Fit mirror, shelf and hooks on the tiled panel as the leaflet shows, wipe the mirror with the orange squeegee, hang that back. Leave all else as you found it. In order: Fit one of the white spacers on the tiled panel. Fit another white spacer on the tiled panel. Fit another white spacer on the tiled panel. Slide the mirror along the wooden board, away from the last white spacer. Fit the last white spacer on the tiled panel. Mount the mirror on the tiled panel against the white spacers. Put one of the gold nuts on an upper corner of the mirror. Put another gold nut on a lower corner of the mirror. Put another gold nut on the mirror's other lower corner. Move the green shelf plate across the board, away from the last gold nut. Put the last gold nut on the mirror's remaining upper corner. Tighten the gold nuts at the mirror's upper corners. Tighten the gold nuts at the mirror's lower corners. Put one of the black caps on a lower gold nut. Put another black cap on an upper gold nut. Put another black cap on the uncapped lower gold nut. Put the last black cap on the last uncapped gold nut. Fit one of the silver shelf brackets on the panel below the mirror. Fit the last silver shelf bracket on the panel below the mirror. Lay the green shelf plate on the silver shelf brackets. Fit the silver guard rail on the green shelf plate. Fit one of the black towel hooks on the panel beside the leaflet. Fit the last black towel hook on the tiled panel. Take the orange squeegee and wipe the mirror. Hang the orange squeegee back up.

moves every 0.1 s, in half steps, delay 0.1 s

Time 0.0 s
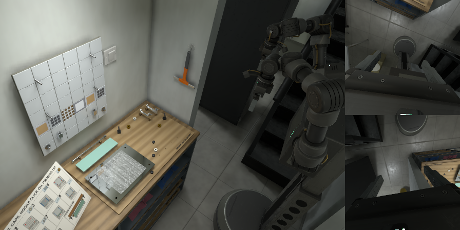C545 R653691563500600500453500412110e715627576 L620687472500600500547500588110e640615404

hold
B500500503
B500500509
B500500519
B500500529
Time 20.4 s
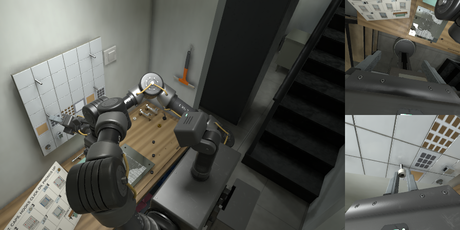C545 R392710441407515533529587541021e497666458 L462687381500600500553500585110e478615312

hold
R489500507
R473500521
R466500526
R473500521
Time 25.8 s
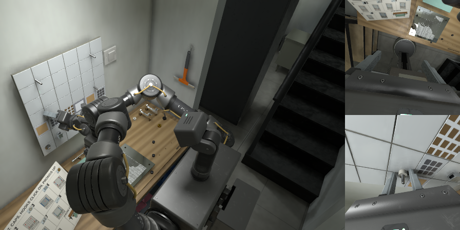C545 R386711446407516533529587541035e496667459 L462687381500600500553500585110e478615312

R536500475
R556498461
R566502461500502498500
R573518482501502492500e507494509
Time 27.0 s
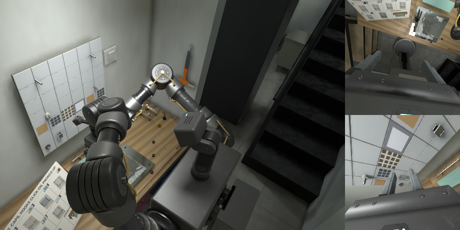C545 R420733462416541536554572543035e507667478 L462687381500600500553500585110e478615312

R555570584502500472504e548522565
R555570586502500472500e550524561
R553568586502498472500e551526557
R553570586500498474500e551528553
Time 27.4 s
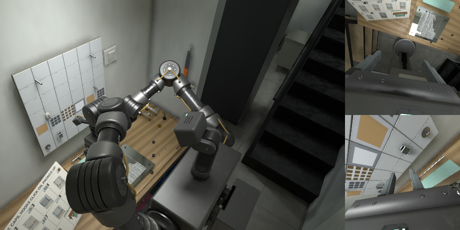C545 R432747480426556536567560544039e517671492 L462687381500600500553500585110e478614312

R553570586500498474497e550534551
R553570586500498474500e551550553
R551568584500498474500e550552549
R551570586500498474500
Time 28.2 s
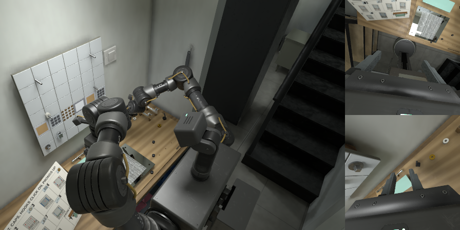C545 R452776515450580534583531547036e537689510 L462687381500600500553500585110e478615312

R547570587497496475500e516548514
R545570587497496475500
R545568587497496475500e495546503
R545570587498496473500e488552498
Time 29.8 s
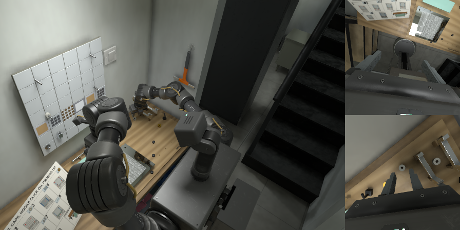C545 R473809555484595526585500552036e531713508 L462687381500600500553500585110e478615312

R500500500
hold
hold
hold
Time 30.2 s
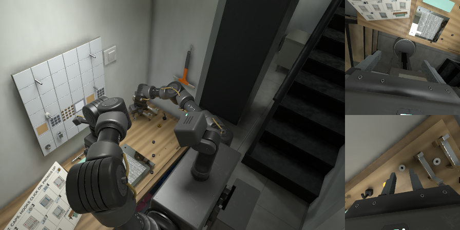C545 R473809555484595527585500552036e531713508 L462687381500600500553500585110e478615312

hold
hold
hold
hold
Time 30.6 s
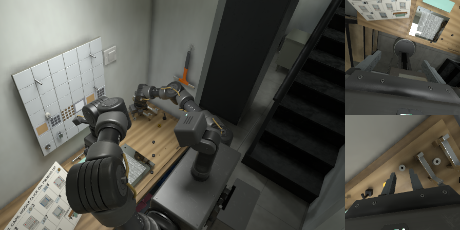C545 R473809555484595527585500552036e531713508 L462687381500600500553500585110e478615312

hold
hold
hold
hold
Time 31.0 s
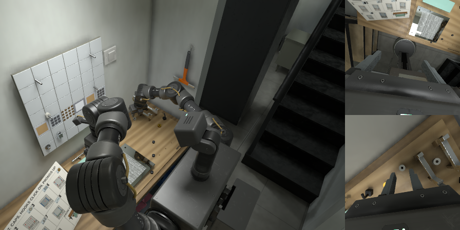C545 R473809555484595527585500552036e531713508 L462687381500600500553500585110e478615312

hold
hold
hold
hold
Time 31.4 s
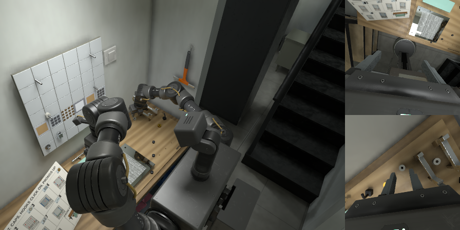C545 R473809555484595527585500552036e531713508 L462687381500600500553500585110e478615312

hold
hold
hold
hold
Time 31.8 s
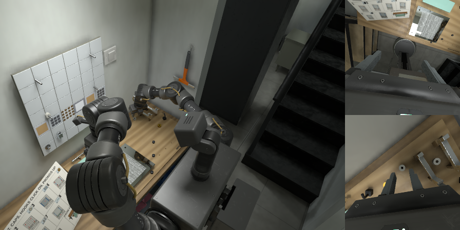C545 R473809555484595527585500552036e531713508 L462687381500600500553500585110e478615312

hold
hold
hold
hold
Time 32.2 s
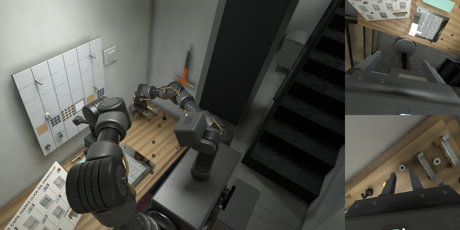C545 R473809555484595527585500552036e531713508 L462687381500600500553500585110e478615312

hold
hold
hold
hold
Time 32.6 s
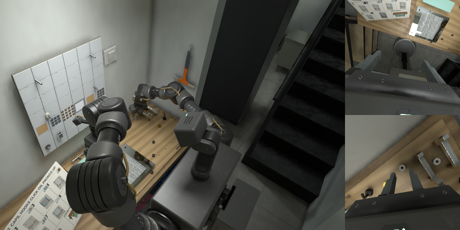C545 R473809555484595527585500552036e531713508 L462687381500600500553500585110e478615312

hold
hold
R495522505
R490546511500498500500
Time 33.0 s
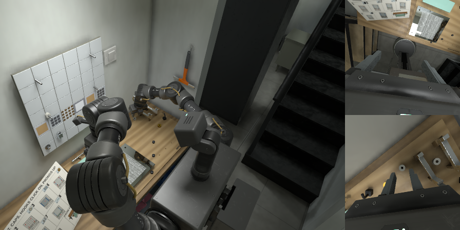C545 R473809556484595527585500552036e531713508 L462687381500600500553500585110e478615312

R488560511
R488556513
R495534507
R500512502
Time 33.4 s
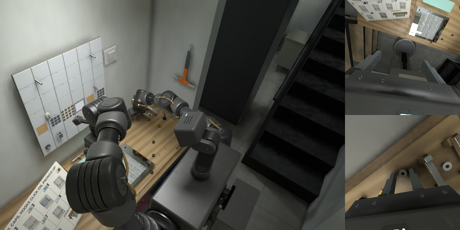C545 R471820558484595526585500553036e524724502 L462687381500600500553500585110e478615312

hold
R500500500500500500476
hold
R498500500
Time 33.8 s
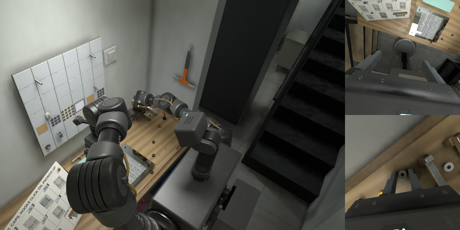C545 R471821558484595526585500553025e523726501 L462687381500600500553500585110e478615312

hold
hold
hold
hold
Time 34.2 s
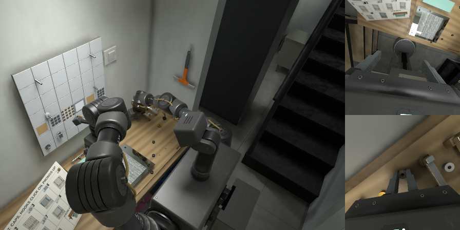C545 R471821558484595526585500553021e523727501 L462687381500600500553500585110e478615312

hold
hold
hold
hold
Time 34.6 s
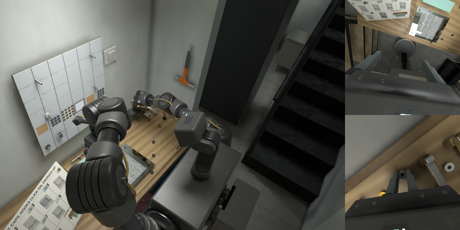C545 R471821558484595526585500553021e523727501 L462687381500600500553500585110e478615312

hold
R505472493
R510442483
R513412476500500502500
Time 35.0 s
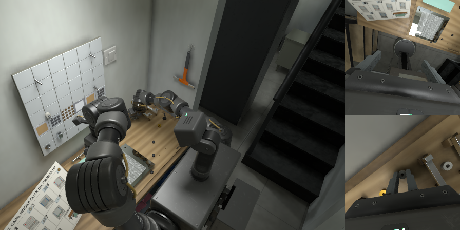C545 R471817557484595527585500553021e524724502 L462687381500600500553500585110e478615312

R513398467502496502500
R499392462507488509500
R486394458514478516500
R476398456519472521500
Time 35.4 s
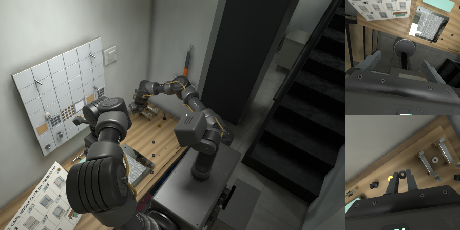C545 R472797550478593529582501558021e537706512 L462687381500600500553500585110e478615312

R474398456521472523500
R472398456521472521500
R474398456523474521500
R472400454525474522500
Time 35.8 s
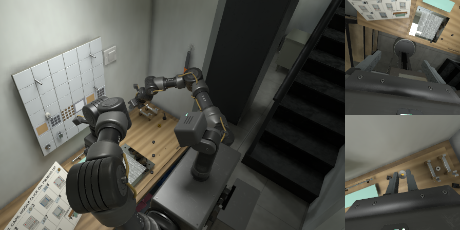C545 R467776541458583537568502573021e551694516 L462687381500600500553500585110e478615312

R472398454526476520500
R472396454528476520500
R474398454528478520500
R474396454530478520500
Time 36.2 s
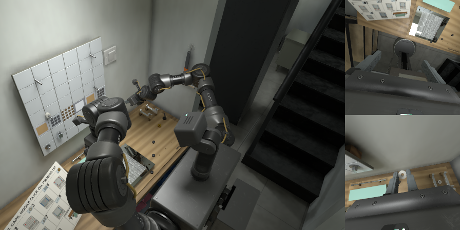C545 R461755532440568542555496584021e559688517 L462687381500600500553500585110e478615312

R474396454532480518500e517470496
R474396454532480518500e511466493
R474396452532482518500
R474394452532482518500
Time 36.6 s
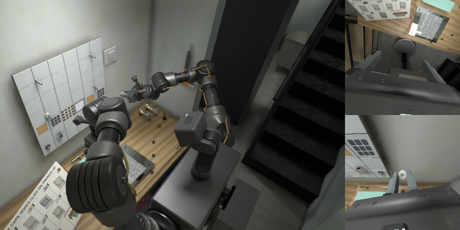C545 R456734523426549546544483588021e563682517 L462687381500600500553500585110e478615312

R476394452534484519500
R476394452536486519500
R476394452536488519500e493474491
R476394452534488519500e493472489
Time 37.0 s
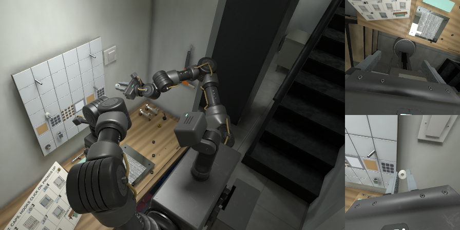C545 R451712513416528547537467587021e563677515 L462687381500600500553500585110e478615312

R477394450536490519500e491474489
R479394451536492519500e489478490
R479392451537492521500e487480490
R480394451538494519500
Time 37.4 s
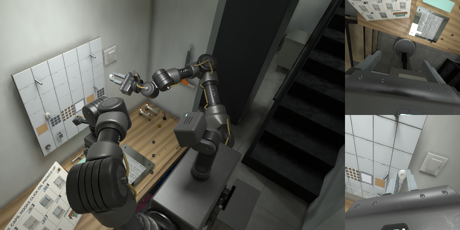C545 R446690503411505545537451579021e561671513 L462687381500600500553500585110e478615312

R482398453536496519500
R484408457530496518500
R487426464526498516500
R491448475519498511500
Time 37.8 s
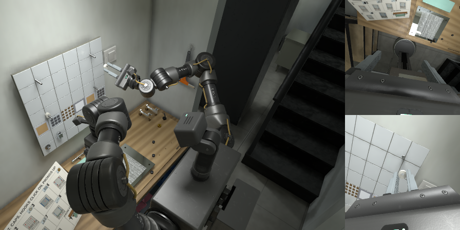C545 R443670494410483541542438567021e558667511 L462687381500600500553500585110e478615312

R494468485511498506500
hold
R500496498502500502500
hold
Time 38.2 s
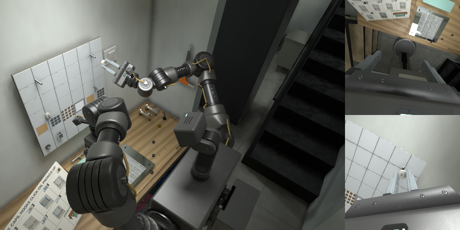C545 R442665491411477539544435562021e556666510 L462687381500600500553500585110e478615312

hold
hold
hold
hold
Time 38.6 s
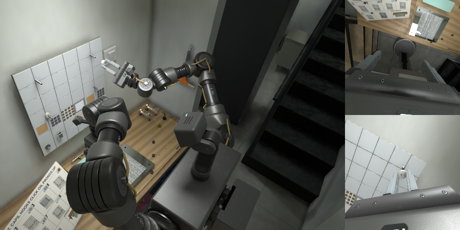C545 R442665491411476539544435562021e556666510 L462687381500600500553500585110e478615312

hold
hold
R498498502
R485494506
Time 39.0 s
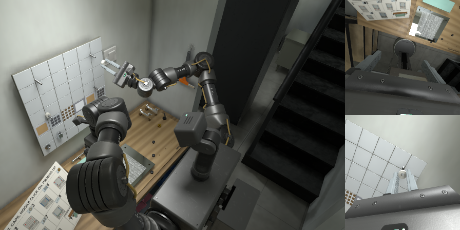C545 R442665491411476539544435562021e556666510 L462687381500600500553500585110e478615312

R472490510
R466490512e479490491
R468492510
R479494509
